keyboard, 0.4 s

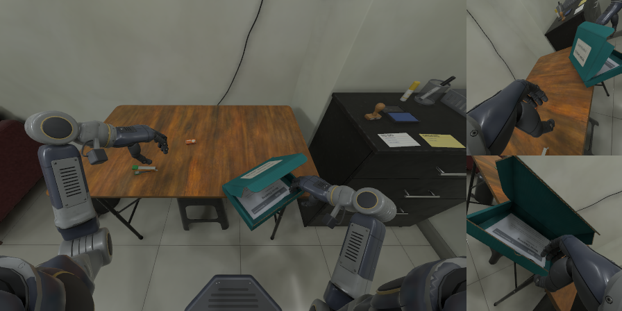R 240 562 301, -11 98 16, -55 -20 81, 40, tips 15 19 125, 21 75 125, 4 75 125, -12 75 121, -27 77 109. L -243 399 359, 13 98 12, -70 18 -69, 40, tips 15 -19 124, 21 -74 126, 4 -74 125, -12 -75 122, -28 -77 109. Base. Head 0 48. Camera 638, 0 74 67, 100 0 0

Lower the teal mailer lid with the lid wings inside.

R> a7 f7 w10 k1 l1 x1 L> x1
